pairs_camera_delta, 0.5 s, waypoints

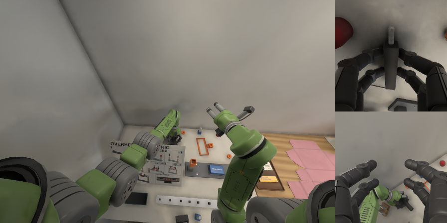R 225 4 531, 7 -35 93, 75 64 18, 45, tips 19 -31 147, 18 30 146, -18 30 146, -18 -30 146. L 52 223 913, 6 77 63, 96 -22 18, 16, tips 19 15 146, 18 -17 145, -18 -16 146, -18 16 146. Base. Camera 1667, 0 -64 -77

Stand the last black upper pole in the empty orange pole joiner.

R: position x=+0 y=+1 z=-1 grip=-1 thumb thumb_x=+0 thumb_y=+0 thumb_z=+0 index index_x=+0 index_y=+0 index_z=+0 middle middle_x=+0 middle_y=+0 middle_z=+0 ring ring_x=+0 ring_y=+0 ring_z=+0 | L: position x=+0 y=-18 z=-22 rotation rx=-0.4 ry=+0.2 rz=-0.1 grip=-15 thumb thumb_x=+0 thumb_y=-19 thumb_z=-9 index index_x=+0 index_y=+29 index_z=-14 middle middle_x=+0 middle_y=+29 middle_z=-14 ring ring_x=+0 ring_y=-28 ring_z=-15 | base forward=+1 left=+1 turn_left=+0.0
